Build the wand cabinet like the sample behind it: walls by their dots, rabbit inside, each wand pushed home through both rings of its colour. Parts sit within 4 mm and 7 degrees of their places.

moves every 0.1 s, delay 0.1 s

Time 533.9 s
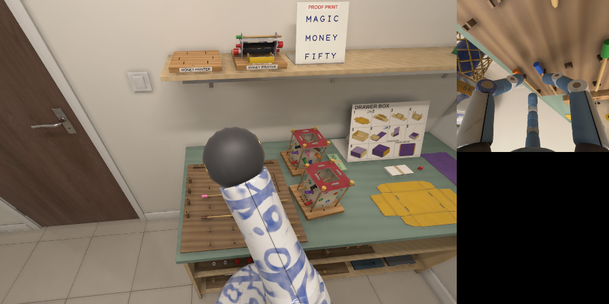C544 R528672337538590477575485564037t500474646i523513646m477513647e500552302 E498543

R501522500
R501521500
R501513500
R500506499
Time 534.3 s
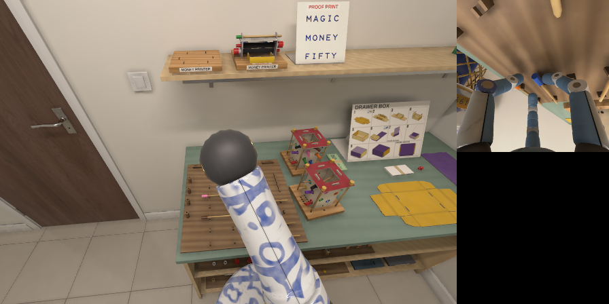C544 R529680337538590477575485564037t500474646i523513646m477513647e497557307 E498543

hold
Ri501499501
hold
Rt500502500i500499501m502499500
Rt500505500i497497501m504498500
Rm504498500
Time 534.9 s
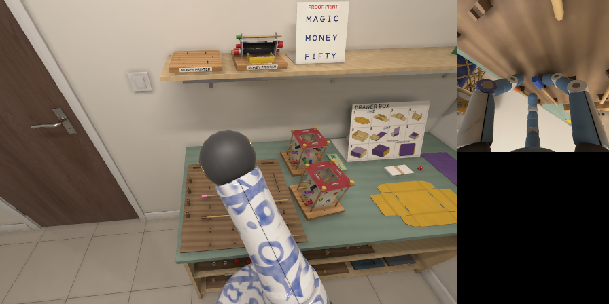C544 R529681337538590477575485564034t500475646i521514646m478512647e497557306 E498543

Rt500505500i497497500m504498500
Rt500505500i501499500m504498500
Rt500505500m504498500
Rt500505500m504498500
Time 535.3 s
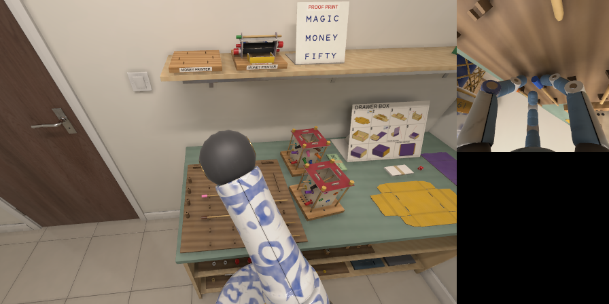C544 R529681337538590477575485564025t500481646i519512647m483510647e497557307 E498543

Rt500505500m504497500
Rt500505500m504497500
Rt500505500m505497500
Rt500505500m505498500
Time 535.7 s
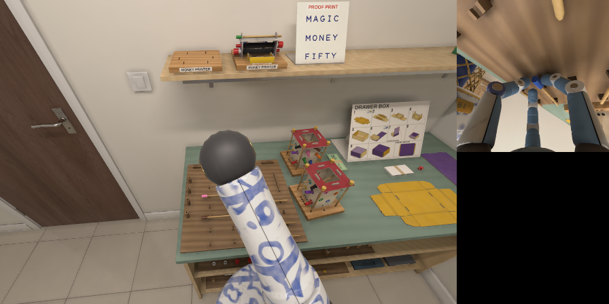C544 R529681337538590477575485564018t500488647i520513647m487507647e497557307 E498543

Rt500505500m505498500
Rt500505500m505497500
Rt500505500m505497500
Rt500501500i499498500m502499499
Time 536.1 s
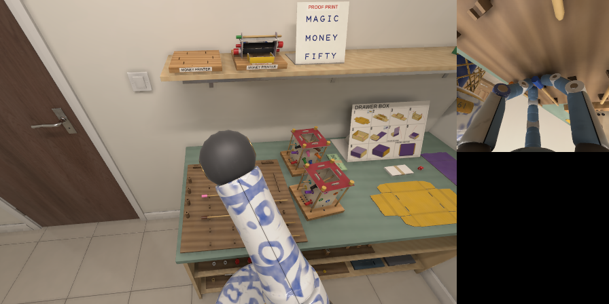C544 R529681337538590477575485564010t500493647i520513647m492505647e497557307 E498543

Rt500500499
hold
hold
hold
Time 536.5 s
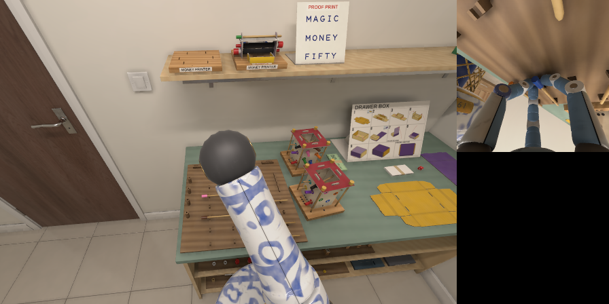C544 R529681337538590477575485564010t500493646i520512647m493505647e497557307 E498543

Rt500502499i498498499m503498498
Rt500506497i492495497m508495495
Rt500510494i487491493m513492491
R501498500t500508495i489493494m510493493
R503491499t500509495i488492494m511492492
R508483497t500510495i487492494m512491492
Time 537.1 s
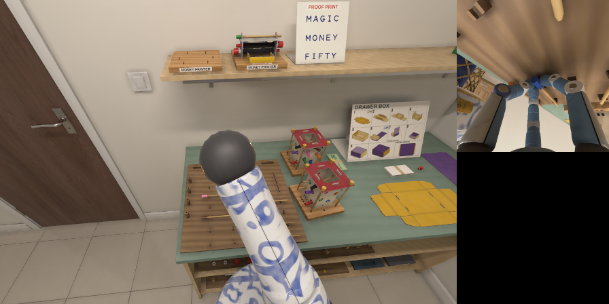C544 R529680337538590477575485564006t500494645i518511646m495504646e498556306 E498543

R525484492t500508496i490493495m510493493
R543489487
R555491483500496502500i489493495m511493493
R559490480501490505500t500509495i488493494m512492492
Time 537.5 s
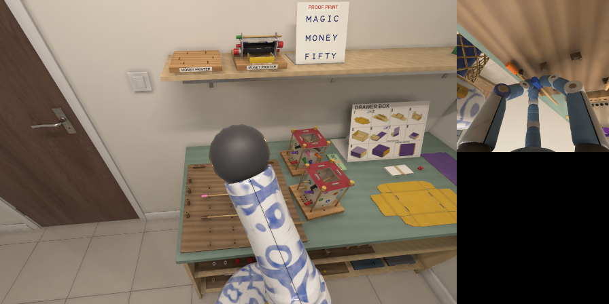C544 R542674333537590477575485565006t500494646i518511646m495504645e507549303 E498543

R556490479502481508500t500511494i487492493m513491491
R552491478503473510500i486491492m514491490
R548493479505468511500
R546494480506466510500
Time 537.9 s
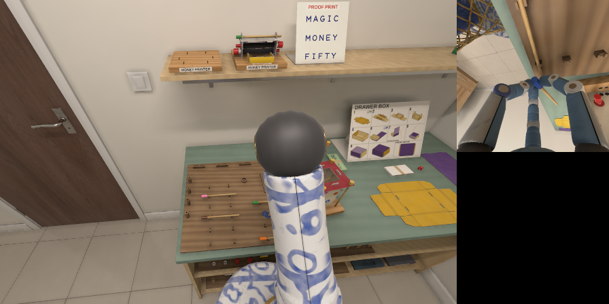C544 R565670324530595491553491584006t500494646i517511646m495504645e528539295 E498543

R537496485505471507500
R527498490504479504500
R522499493504483503500e528497485
R523500492504483503500e530498483
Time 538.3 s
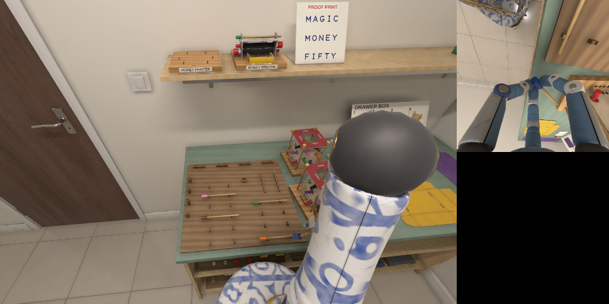C544 R580669319521597509518488598006t500494646i517511645m495504645e545535285 E498543

R522500492505483502500e533499479
R521500493505483502500e534501476
R520501493505484502500e534502474
R520501493505484501500
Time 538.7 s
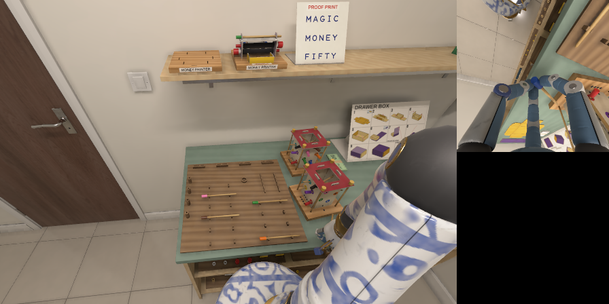C543 R589669316514597519494481598006t500494646i517511645m495504645e559536276 E498543

R521501492506483501500
R523502492507479501500e540511459
R527503492509476500500e542517453
R525504494510477499500e538520453
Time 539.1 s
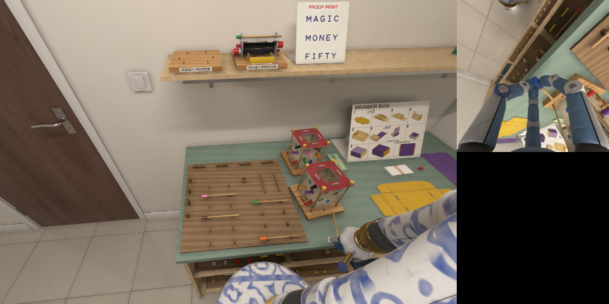C543 R598670314506595530467473591006t500494646i517511645m495504645e575540260 E498543

R518503500509481498500
R511502505507486498500
R504501505
hold
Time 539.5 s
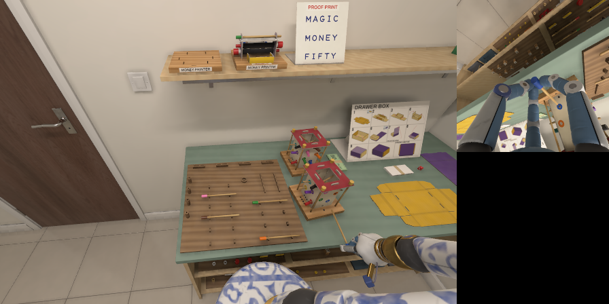C544 R605671314499591541445465576006t500494646i517511645m495504645e584546249 E498543

R500500500500500500500
R500500500
R500500502
R500500508
